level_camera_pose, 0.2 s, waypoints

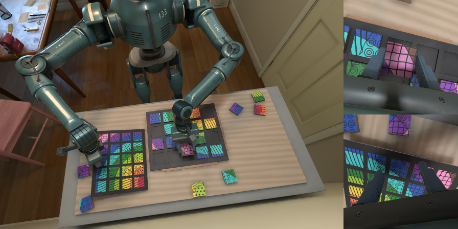R -351 692 120, -25 96 -15, -54 -1 84, 63. L 36 740 163, 9 85 -52, -99 2 -15, 53. Base. Camera 820, -4 91 41, 100 4 0
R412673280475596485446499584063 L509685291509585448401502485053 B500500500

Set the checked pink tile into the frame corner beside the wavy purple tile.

R400678275478597490458499591063 L494685287511585448402502483048 B500499500
